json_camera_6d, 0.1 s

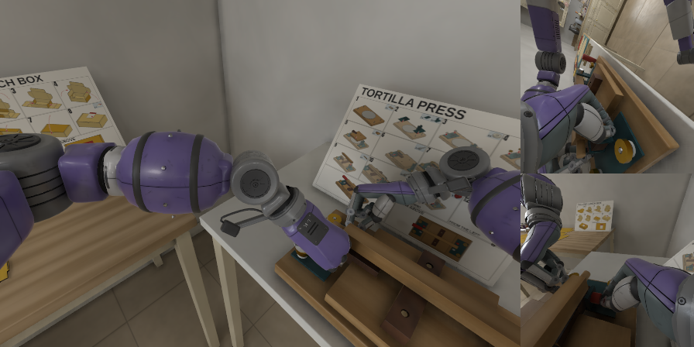R 193 117 492, -45 88 16, -70 -46 54, 0, tips 14 43 124, 18 52 126, 6 44 64, -10 43 56. L 122 159 435, 35 51 78, -69 -43 59, 0, tips 17 -38 124, 18 -49 124, 6 -45 63, -10 -43 56. Base. Camera 443, 0 -81 -59
{"right": {"position": [0.193, 0.117, 0.492], "rotation": [-0.550, -0.134, -0.824, -0.701, -0.463, 0.543], "gripper": 0.000, "thumb": [0.014, 0.043, 0.124], "index": [0.018, 0.052, 0.126], "middle": [0.006, 0.044, 0.064], "ring": [-0.010, 0.043, 0.056]}, "left": {"position": [0.122, 0.159, 0.435], "rotation": [-0.635, 0.747, -0.196, -0.686, -0.429, 0.588], "gripper": 0.000, "thumb": [0.017, -0.038, 0.124], "index": [0.018, -0.049, 0.124], "middle": [0.006, -0.045, 0.063], "ring": [-0.010, -0.043, 0.056]}, "base": [0.000, 0.000, 0.000]}

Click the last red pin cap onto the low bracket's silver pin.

{"right": {"position": [0.195, 0.116, 0.495], "rotation": [-0.539, -0.137, -0.831, -0.710, -0.457, 0.536], "gripper": 0.000, "thumb": [0.016, 0.054, 0.119], "index": [0.019, 0.037, 0.120], "middle": [0.006, 0.044, 0.064], "ring": [-0.010, 0.043, 0.056]}, "left": {"position": [0.118, 0.160, 0.433], "rotation": [-0.628, 0.756, -0.186, -0.689, -0.428, 0.585], "gripper": 0.000, "thumb": [0.016, -0.047, 0.120], "index": [0.018, -0.042, 0.121], "middle": [0.006, -0.045, 0.063], "ring": [-0.010, -0.043, 0.056]}, "base": [0.000, 0.000, 0.000]}
